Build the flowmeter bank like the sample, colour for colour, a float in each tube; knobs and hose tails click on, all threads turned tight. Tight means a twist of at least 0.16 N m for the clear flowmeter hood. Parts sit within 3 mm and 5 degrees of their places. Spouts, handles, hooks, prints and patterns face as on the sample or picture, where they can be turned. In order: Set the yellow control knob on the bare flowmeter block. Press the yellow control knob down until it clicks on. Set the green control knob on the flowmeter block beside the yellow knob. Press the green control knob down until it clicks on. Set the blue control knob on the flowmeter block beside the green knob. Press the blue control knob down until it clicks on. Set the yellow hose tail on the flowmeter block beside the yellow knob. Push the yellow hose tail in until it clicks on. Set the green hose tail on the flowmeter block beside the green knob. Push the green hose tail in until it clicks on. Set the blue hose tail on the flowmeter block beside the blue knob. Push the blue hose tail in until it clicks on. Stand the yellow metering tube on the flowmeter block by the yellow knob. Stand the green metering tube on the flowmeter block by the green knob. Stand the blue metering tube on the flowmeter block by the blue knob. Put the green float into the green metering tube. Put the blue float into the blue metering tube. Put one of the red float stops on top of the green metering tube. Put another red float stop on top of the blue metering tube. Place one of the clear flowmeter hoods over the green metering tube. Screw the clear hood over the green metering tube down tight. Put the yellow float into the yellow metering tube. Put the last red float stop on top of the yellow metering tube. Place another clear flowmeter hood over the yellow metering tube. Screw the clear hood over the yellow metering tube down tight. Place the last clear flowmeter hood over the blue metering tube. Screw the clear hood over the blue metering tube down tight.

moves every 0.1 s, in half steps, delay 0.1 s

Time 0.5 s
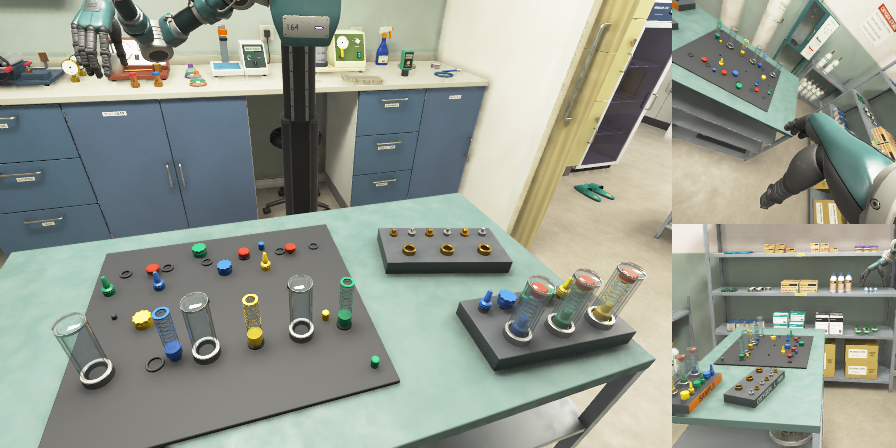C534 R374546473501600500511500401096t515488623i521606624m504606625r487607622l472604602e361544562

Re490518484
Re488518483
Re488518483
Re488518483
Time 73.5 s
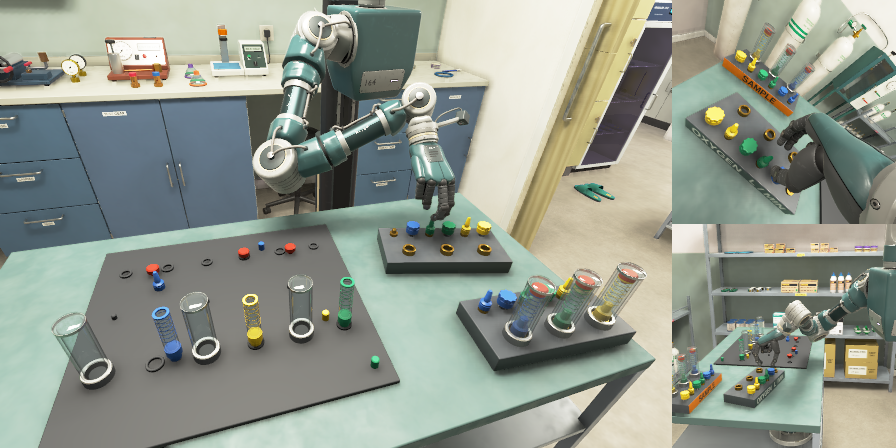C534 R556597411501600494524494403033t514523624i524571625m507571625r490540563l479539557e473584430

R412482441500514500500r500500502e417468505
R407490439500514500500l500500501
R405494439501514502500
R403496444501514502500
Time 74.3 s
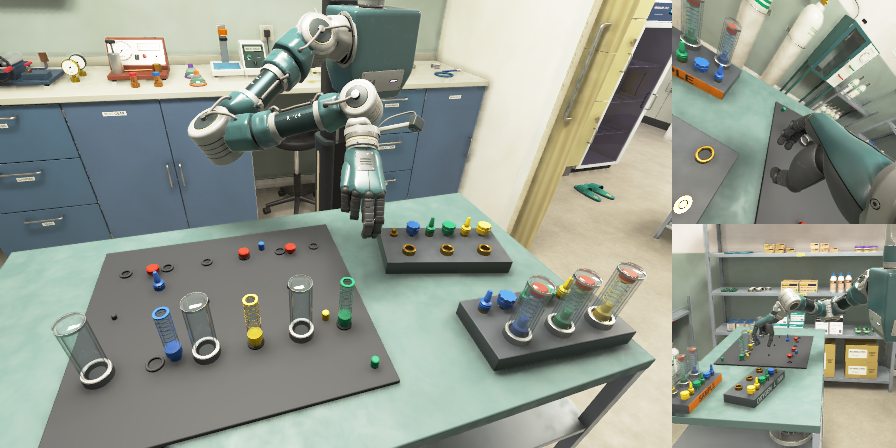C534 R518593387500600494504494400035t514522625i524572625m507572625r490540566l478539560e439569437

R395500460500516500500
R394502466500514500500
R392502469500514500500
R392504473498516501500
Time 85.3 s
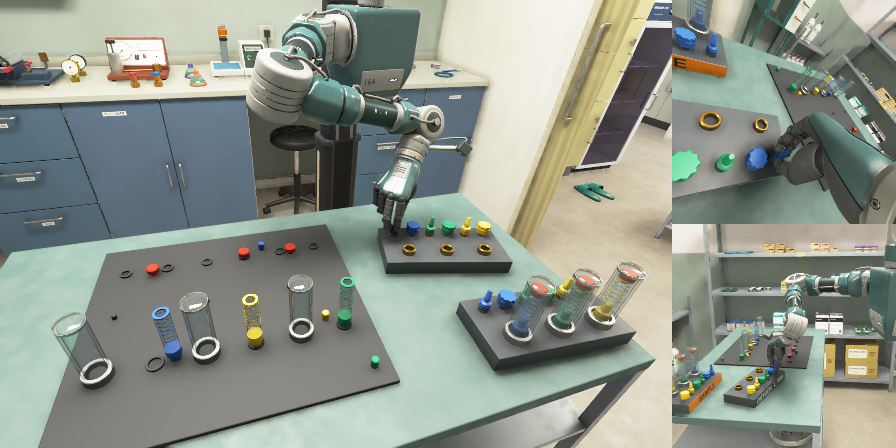C534 R538608412496600495451494413006t514537623i523557625m506558625r490540562l479540556e479537410

Ri499496499r500500497l500500498
Rt501505499i500497500m500496500r500501498l500501498
R499528503i500497500m500496500
R499516503t501499500i500502500m501501500r500500501l500500501
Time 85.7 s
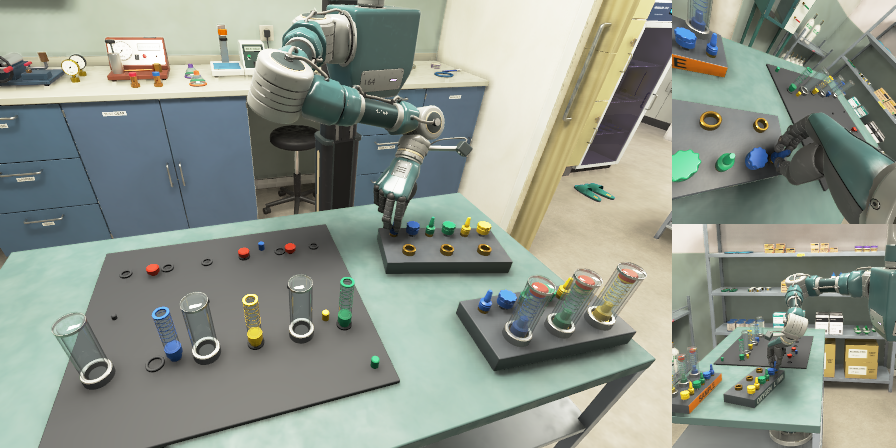C534 R538608412496600495450494413006t514537623i523557625m506559624r490541558l479540553e479538410

R499504503t501490501i500510501m501509501r500498503l500499504
R501500502t500484501i501515500m500513500r500500506l500499503
R501496504t500484501i500514500m500512500r500500504
R500482506i500507500m500506500l500500502e504476499
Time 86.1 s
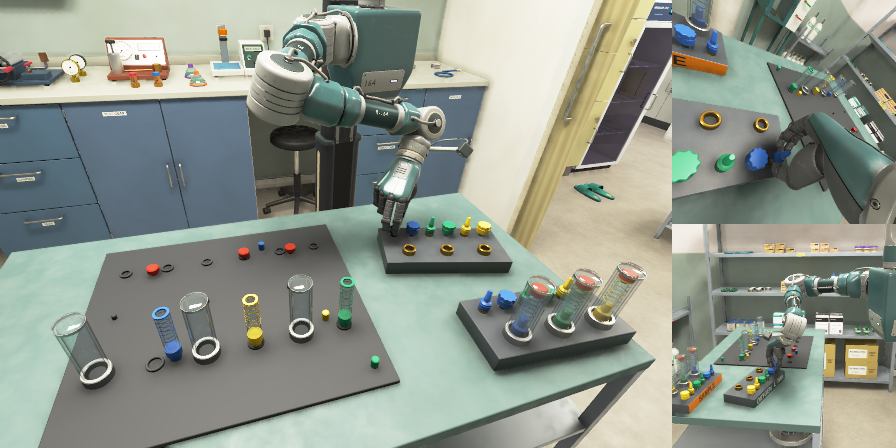C534 R538608411495600497451495413029t515526624i524569625m506569625r491540563l478539556e479538410

R500466506t500497500r500500502e503454497
R498450501
R493442492l501500502e488430502
R475444475500496500500r500500501
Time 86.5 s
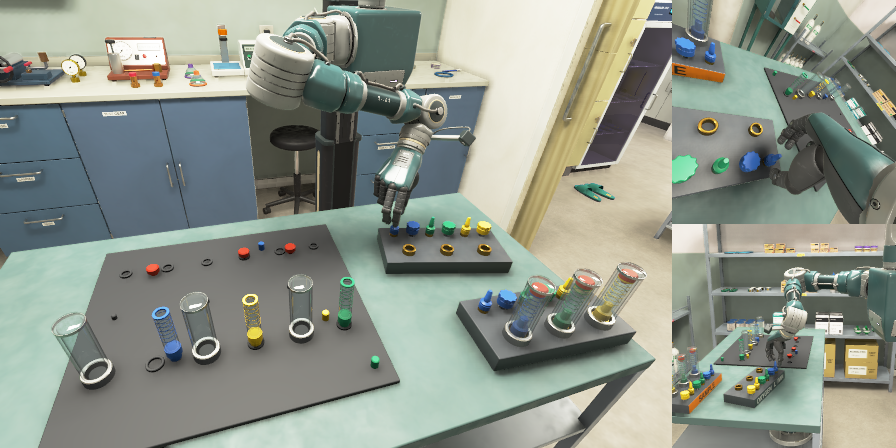C534 R538600411495600497451495413038t515520624i524573625m506573625r491540565l478539558e479531409

R457452455500494500500
R438464436502492499500
R428470425499490498500e387482534
R424474420499488498500e394488542
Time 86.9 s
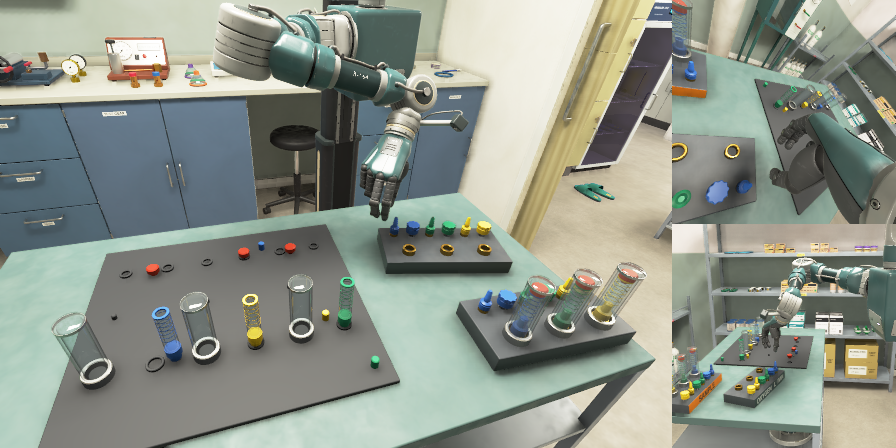C534 R528591400496600497455496411038t515520624i524573625m506573625r491540566l479539559e466521413

R426478419500488500500e399504545
R426480419498488501500
R424482420498488501500
R422484419498488501500
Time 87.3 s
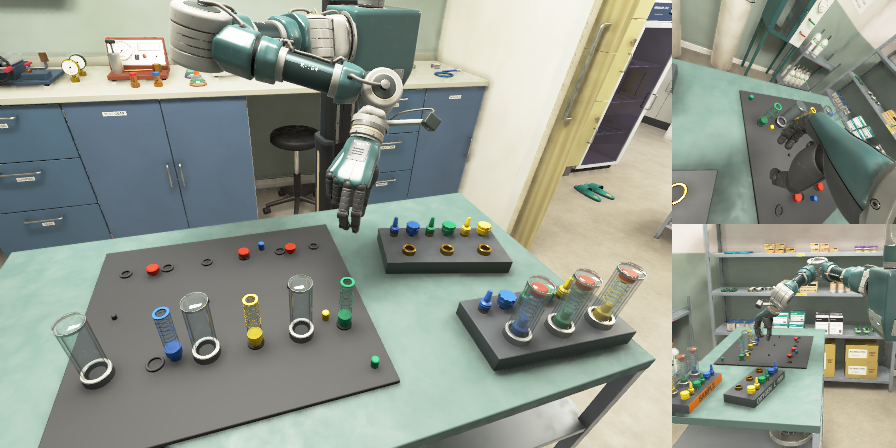C534 R512587383497600497463496407038t515520624i524573625m506573625r491540566l479539559e445521422

R422486419499488498500
R424486420499490498500
R424488420500490500500e464504531
R424492420498488501500e471502527
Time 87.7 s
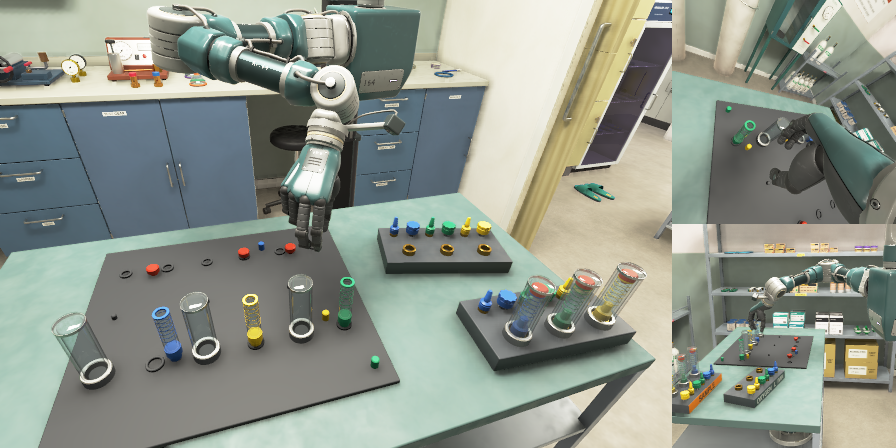C534 R496584366498600498470497405038t515520624i524573625m506573625r491540566l479539559e432523431

R424494420497488499500
R427502421499490498500
R433512428500490500500
R450524447498492501500
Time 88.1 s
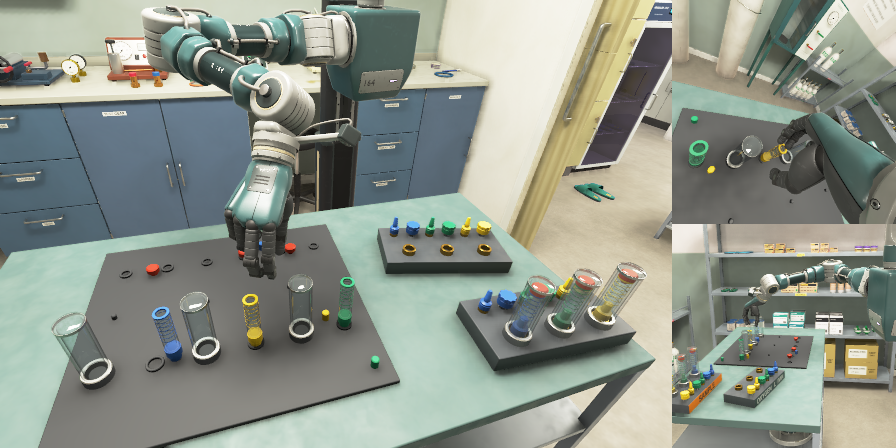C534 R480584349499600498478498402038t515520624i524573625m506573625r491540566l479539559e428524435

R470532468498494501500
R487528487
R497520499
R501510504
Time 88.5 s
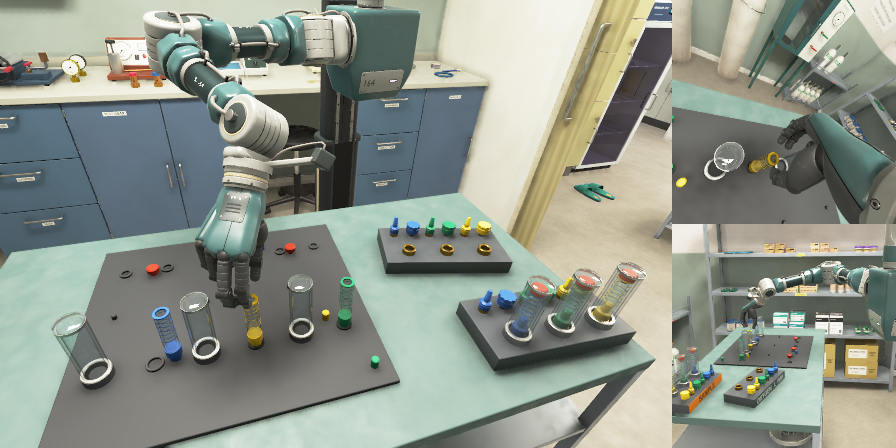C534 R474590342499600498482497402038t515520624i524573625m506573625r491540566l479539559e428526434

hold
hold
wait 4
R501510504t500505500i500495500m500496500
R503522503
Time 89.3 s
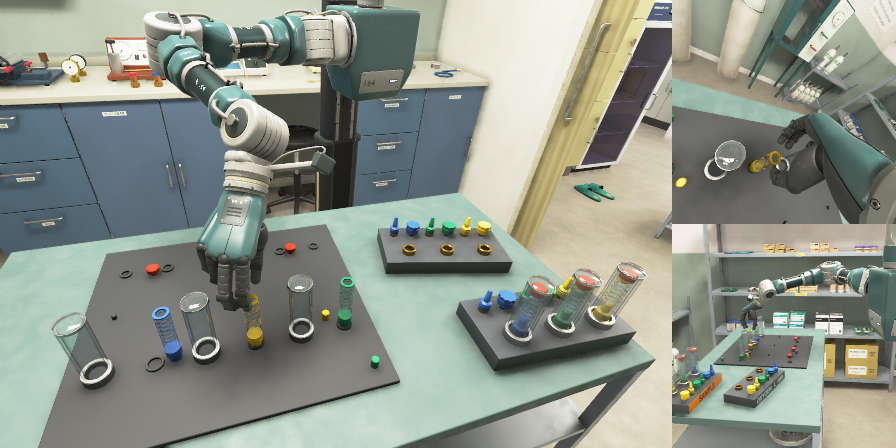C534 R474591342499600497482497402038t515520624i524573625m506573625r491540566l479539559e429526434

R503532503t500504500i500495500m500496500
R503530501t500504500i500495500m500496500
R501520502i500495500m500496500
R501506504t500504500i500495500m500496500
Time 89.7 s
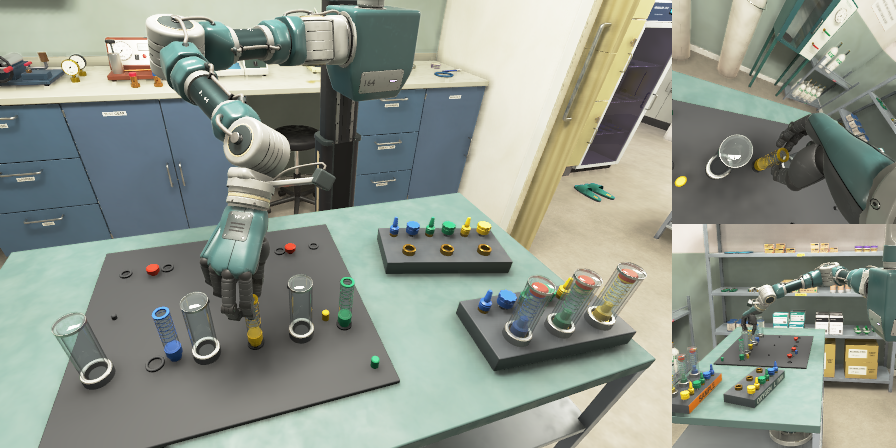C534 R474598342499600497481497402025t515526624i524566625m506567625r491540566l479539559e429527433

Rt500504500i500495500m500496500
Rt500504500i500495500m500496500
Rt500504500i500494500m500496500
Rt500499500i500499500m500495500
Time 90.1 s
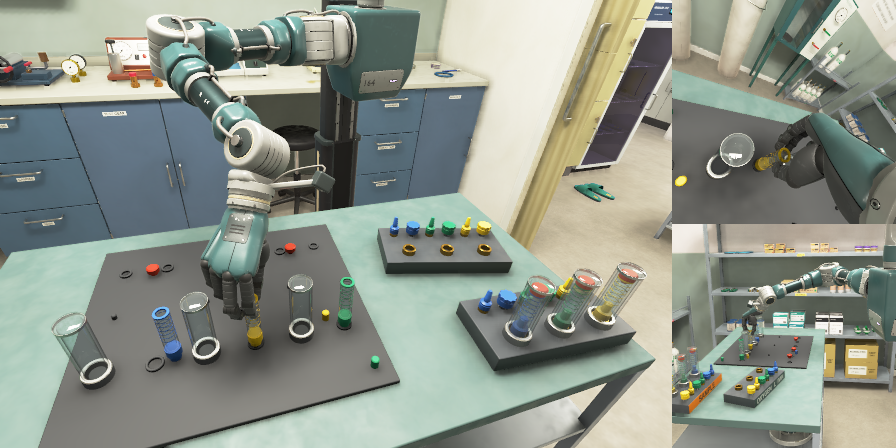C534 R474598342499600497482497402017t515530625i524561626m506562625r491540566l479539559e429528433

Rt501504499i499497499m500499500
R501500502t501513496i498494497m500497498r499501498l500500499
Rt502521493i498490496m499494496r500500497l500500497
Rt501516495i499492497m500494497r500500497
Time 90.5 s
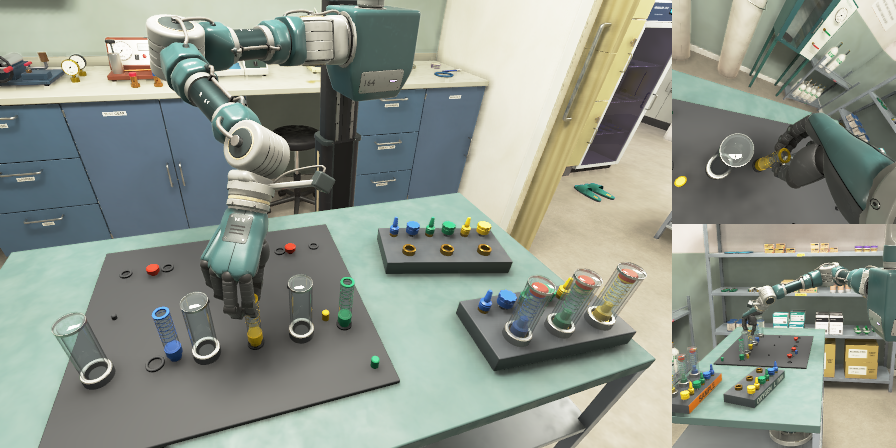C534 R474598342499600497482497402015t515531624i524559625m506561625r490540565l479539559e430528433

R501496504r500500497l501500497
R501484504t502515496r500500497e502490499
R501468504i498491497r500500497l501501498
R504440505r500500497l500500498
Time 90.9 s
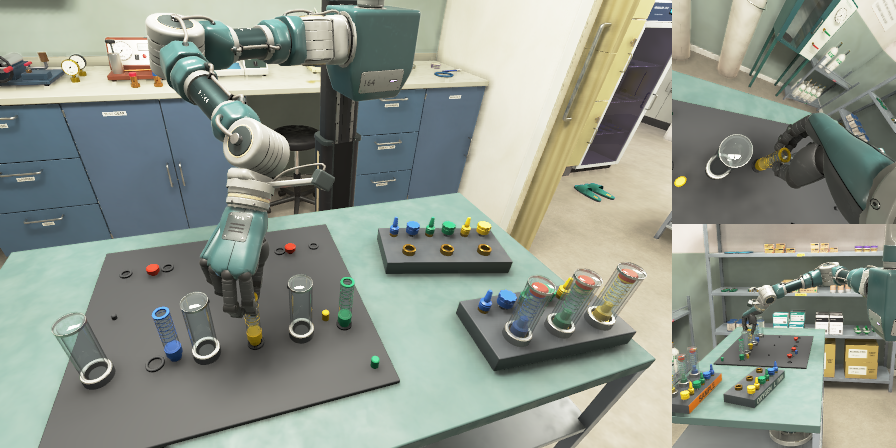C534 R474596342499600497482497402014t515531624i524559625m507561625r490540561l479540555e430527433

R506416506
R516398509t502516495r500501497l500500498
R524396515500498500500
R539402523500496500500
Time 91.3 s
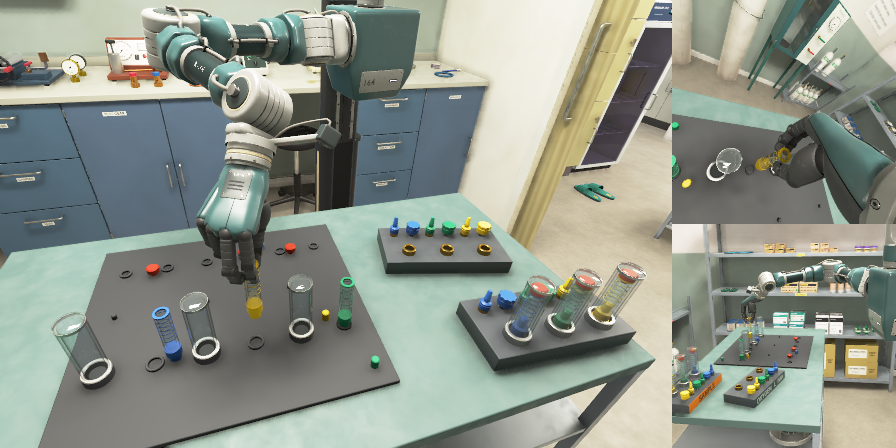C534 R476579343499600497482497402014t515531624i524559625m507561625r491540558l479540553e428524434

R555414530500494500500r499501499l500501499e509474495
R572432539500492500500
R583448546500492500500
R593468551502492499500r500502499l500501499
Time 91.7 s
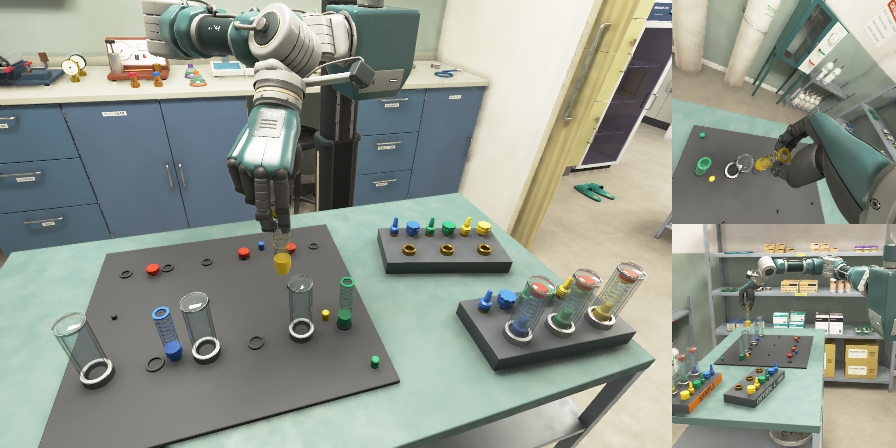C534 R488563349499600497486497401014t515531624i524559625m507561625r490541557l478541552e430519434

R598482553502490499500
R598496553500490500500t502517495m499493497e536478475
R598502553500490500500t502518494
R598506553500490500500t502519494i498490497m499492497
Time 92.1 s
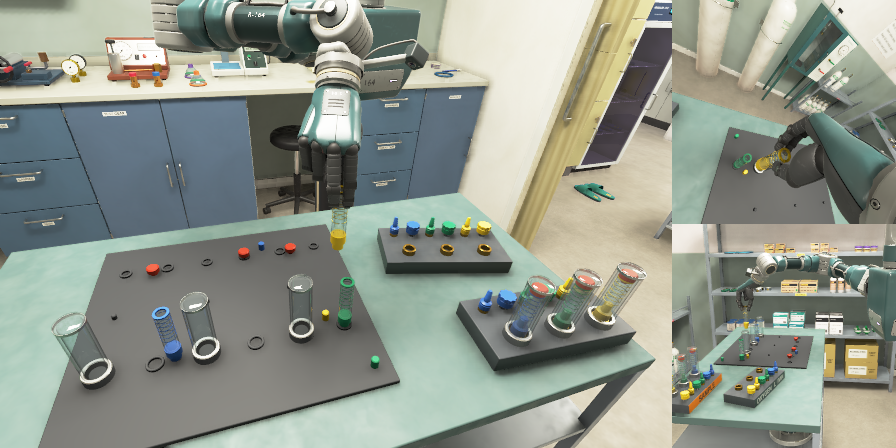C534 R508560359500600497493497400014t515531624i524559625m506561625r490543556l478542551e436516429

R599514555500490500500t502520493
R598518553500490500500i498489496m500491496e555486469
R598520553502490499500e561486469
R598522553502490499500e566490469
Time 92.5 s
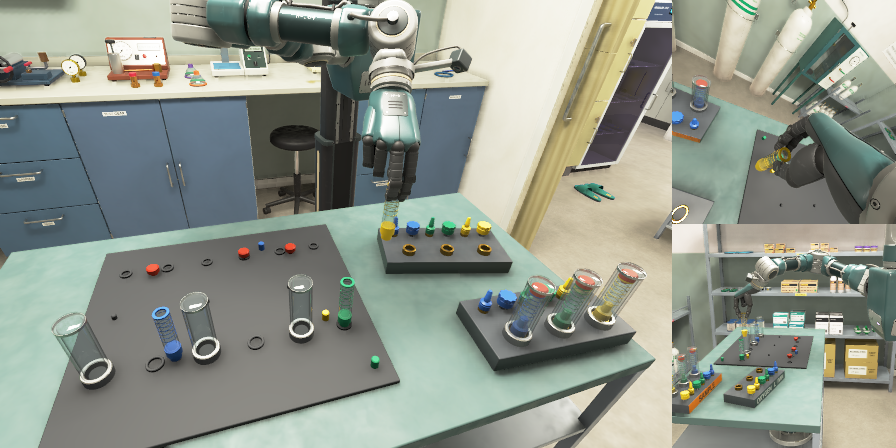C534 R528563370500600497500497400013t515532624i524559626m506561625r490543556l478542551e447512422

R596524554500490500500e568496471
R596524552500490500500e575496472
R596526552499490498500e578498476
R596528552499490498500e583502478
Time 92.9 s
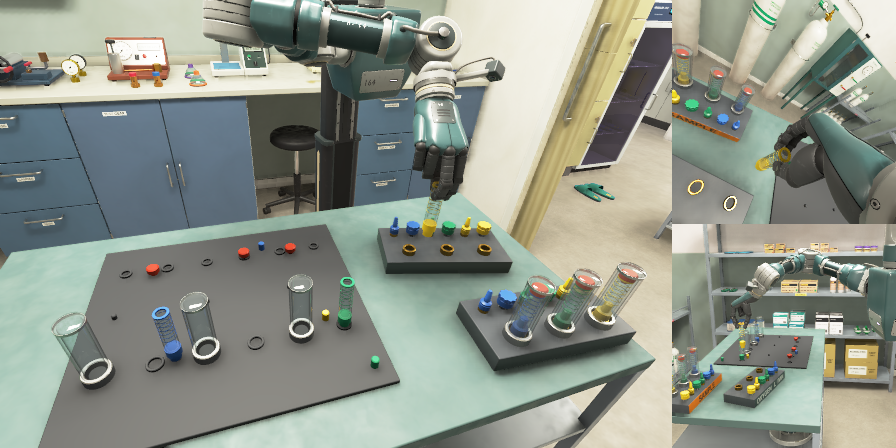C534 R549568380500600497507497400013t515532624i525559625m506561625r490543556l478542551e462510416

R596530552500492500500e587504481
R596530552502492499500e588508485
R594532553502490499500e587514489
R588534548499490498500e585516494
